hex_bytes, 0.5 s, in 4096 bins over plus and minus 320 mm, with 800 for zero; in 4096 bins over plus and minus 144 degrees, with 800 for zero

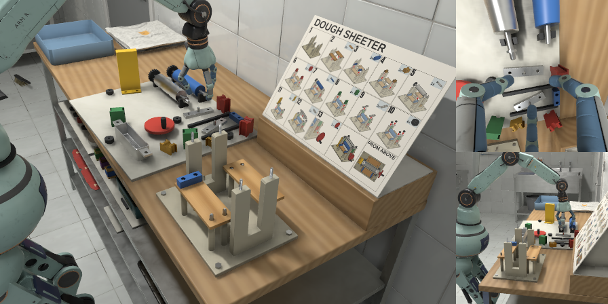R -64 563 1174, 8 99 7, 99 -8 -7, 66, tips 0 -42 146, 35 20 146, -35 20 146. Base. Camera 660, 1 56 83, 100 -2 0

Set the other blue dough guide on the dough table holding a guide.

7AB8EA8168117FF770AC080081C80780580480C7FD80480A800800800
